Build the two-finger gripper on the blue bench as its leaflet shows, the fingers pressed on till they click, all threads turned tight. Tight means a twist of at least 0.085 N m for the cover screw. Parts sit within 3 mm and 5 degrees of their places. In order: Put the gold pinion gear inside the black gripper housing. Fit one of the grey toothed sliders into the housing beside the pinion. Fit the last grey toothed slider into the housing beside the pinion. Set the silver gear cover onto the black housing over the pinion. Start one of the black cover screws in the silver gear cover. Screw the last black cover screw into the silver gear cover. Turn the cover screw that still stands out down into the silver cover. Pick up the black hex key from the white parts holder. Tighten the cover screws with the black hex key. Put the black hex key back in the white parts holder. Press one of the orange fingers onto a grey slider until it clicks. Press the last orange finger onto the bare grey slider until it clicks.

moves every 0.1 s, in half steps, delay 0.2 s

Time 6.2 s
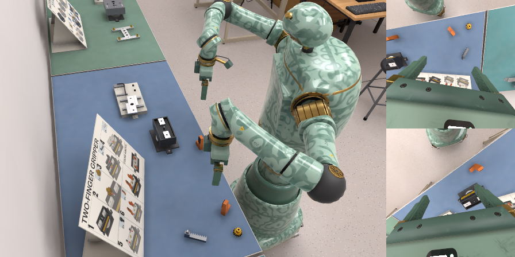C545 R531706505500600500494500400110e548652575 L536694397500600500494500400110e594654356

hold
B501498503
B504493511
B509487523
R499500502 L499498504 B513481535
B517475546
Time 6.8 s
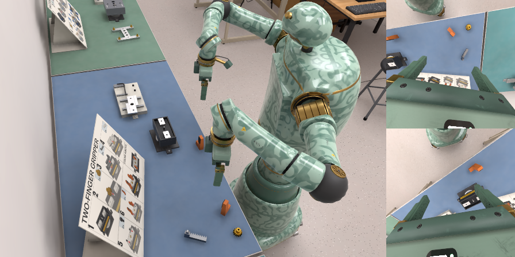C545 R530706505500600501496501400110e546652575 L537694397500600500496500400110e595654357

B521470555
B525465564
R499500502 B528461571
B530459576
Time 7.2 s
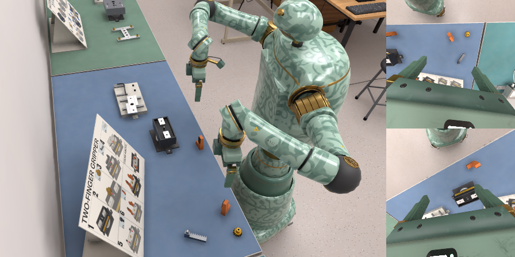C545 R521706501500600501510501400110e529652574 L544694395500600500510500400110e606654363

B531457579
B531457579
B531457579
B530459575
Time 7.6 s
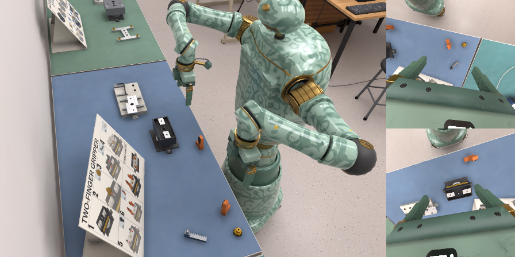C545 R509706494500600501531501405110e502652567 L554694396500600500531500405110e621654377

B528461571
B525465564
L503500500 B521469556
B518474546
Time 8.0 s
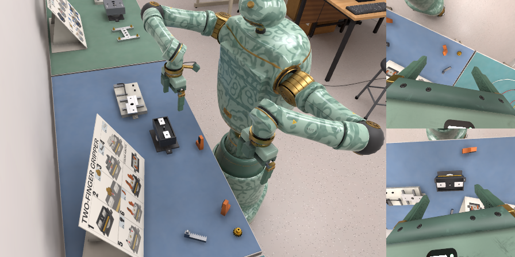C545 R499706484500600501551500414110e476652554 L564694398500600500551500414110e634654395

B514480537
B509486524
B504493512
hold
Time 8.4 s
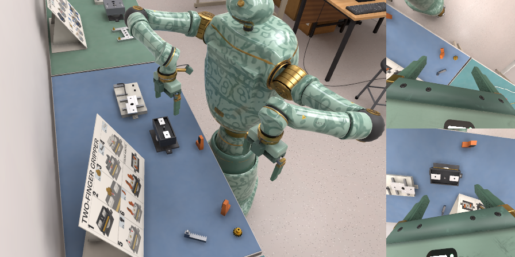C545 R494707478500600501561500421110e461652542 L569694400500600500561500421110e640654407

hold
hold
hold
hold
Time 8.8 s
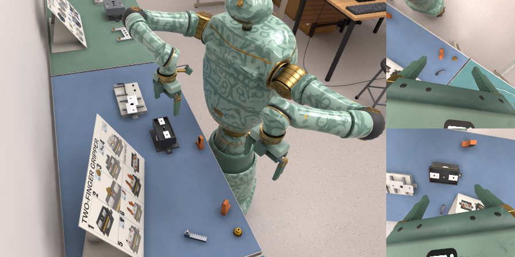C545 R494706477500600501562501422110e459652540 L570694401500600500562500422110e641654410

hold
R486506515502512499496 L498522492500492500492
R465514532502526496488 L493546481500484500476e496520493
R441524553503544494500 L488576468500474500500e491532489
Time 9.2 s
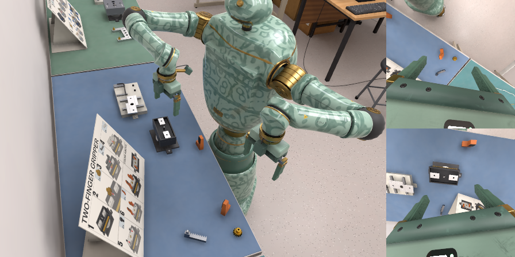C545 R494706477500600501562500421110e459652541 L570695401500600500563500422109e641654409

R426528567504556491490 L484596461500466500483e489540486
R417534575503566489500 L482612455498462501500
R412536571503570489489 L483614452497460499483
R407540559502574487500 L483614452497460499500
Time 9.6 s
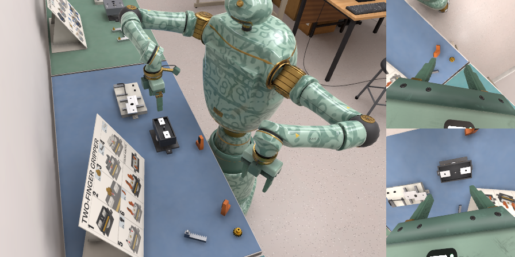C545 R481712489506600502532500405088e454657553 L567712394500600501577500436069e639660407

R404540545501578486489 L483616452498460501484
R402542523499582487500 L483612452497462502500
R407542499496582489489 L485602455497464502494
R412542466494582490500 L490578467497472502500e465528488
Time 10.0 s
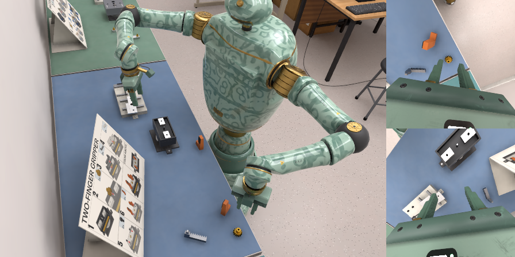C545 R461720500515599497478500402066e451666573 L563736384501600501592499461036e631663404

R418540439492580491491 L494552478497482502500e483528494
R426538414490576492500 L497526488499490503500
R434536400490570494493 L499510494499496503500
R443536396489564497500 L499500498
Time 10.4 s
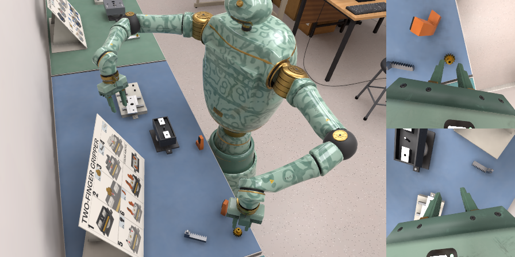C545 R443729493517597483427501431046e451674574 L561751378501600500597499478030e624668401

R448538401489558497494
R453542412490550499500 L501498502
R460546424491542501500
R474544448492530502500
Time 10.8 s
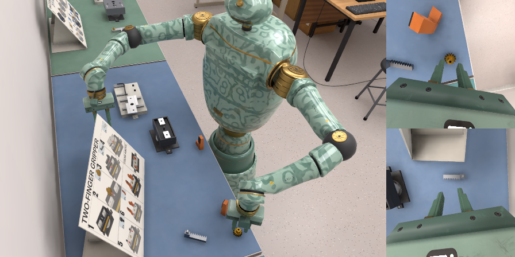C545 R431738473511595471405502470033e453681558 L561751377500600500598500478030e624669401

R487538470495516503500
R496522486497506502500
hold
hold
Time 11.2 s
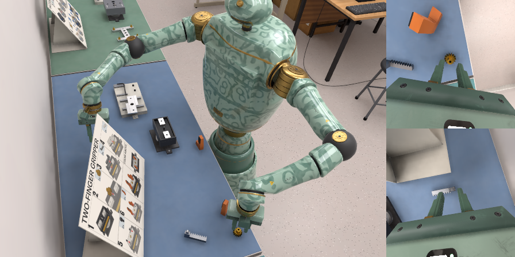C545 R425747464505594467401501488033e456687547 L561751377500600500598500478030e624669401

hold
hold
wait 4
L499510503
L499522505
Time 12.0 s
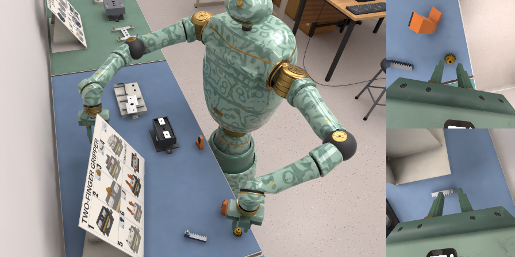C545 R426747464504594466401500488033e457688546 L561751377500600500598500478030e624669401

L499526505
L499522503
L501512502
hold
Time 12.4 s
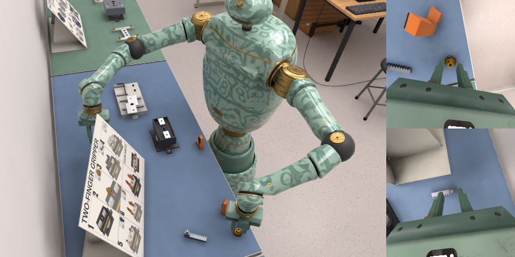C545 R426747464504594466401500488033e457688546 L560755378500600500598500479030e623670401

L500500500
hold
L500498500499500498470
hold
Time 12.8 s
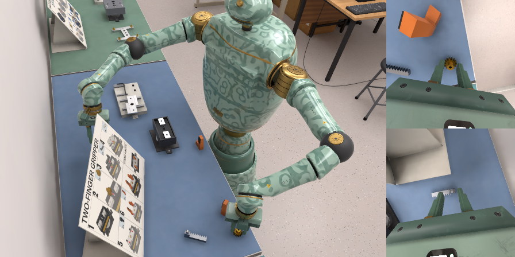C545 R426747464504594466401500488033e457688546 L560756378500600500598500478030e622671401

L501498502
hold
hold
hold
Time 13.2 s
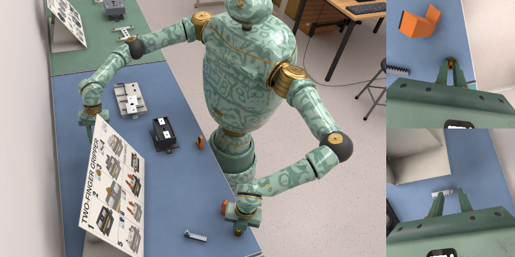C545 R426747464504594466401500488033e457688546 L560756378500600499598499478014e622671401

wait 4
L501488502
L501478502
L499460503
L496444505503502501500
L491426512502506499500
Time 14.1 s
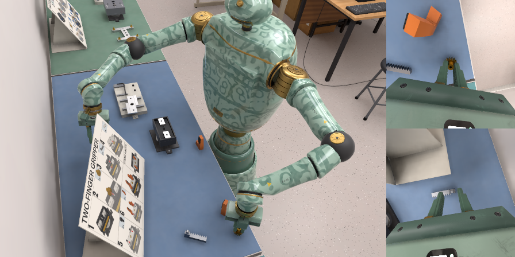C545 R426747464504594466401500488033e457688546 L560754378500600499598500478014e623670401

L485414525500510500500
L472414542500516500500
L459422561502524499500
R500498500 L447442580502530499500
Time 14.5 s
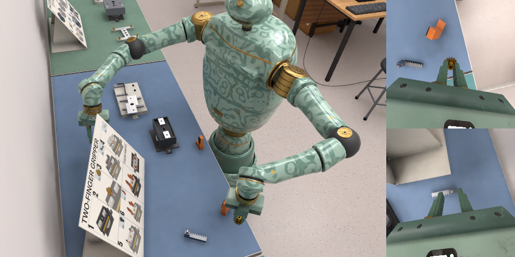C545 R426747464504594466401500488033e457688546 L558738381500600499596500473014e626666402

L438458592500536500500e453470491
L433476602500540500500e439472492
L430488606500542500500e426476493
L430496609503542501500e416480496
